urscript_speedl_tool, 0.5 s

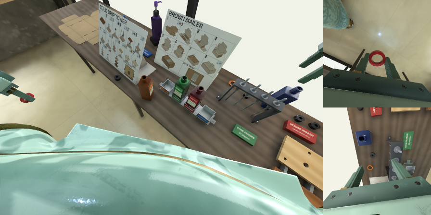R 531 303 293, 0 100 0, -52 0 -85, 80. L -587 399 243, 0 100 0, -93 -1 37, 44. Base. Camera 568, 0 90 43, 100 0 0

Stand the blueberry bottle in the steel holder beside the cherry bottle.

speedl(in_tool([0.139, -0.079, 0.116, 0.00, 0.00, 0.21]), a=5) # right
rq_move(70) # right
speedl(in_tool([-0.096, -0.209, -0.045, 0.00, 0.00, 0.12]), a=5) # left
rq_move(155) # left
set_base([0.000, 0.000, 0.000])
